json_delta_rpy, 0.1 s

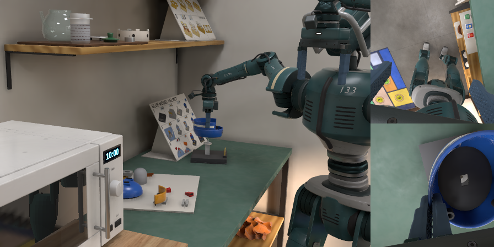R -25 -745 181, 1 0 -100, -68 -73 -1, 4. L 333 117 508, 0 0 -100, 0 -100 0, 110. Base. Camera 1262 796 619, -59 -78 -21, -80 60 2

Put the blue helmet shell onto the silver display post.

{"right": {"position": {"x": -0.1, "y": -0.2, "z": -0.3}, "rotation": {"roll": 0.2, "pitch": 0.2, "yaw": -0.3}, "grip": 0.00}}
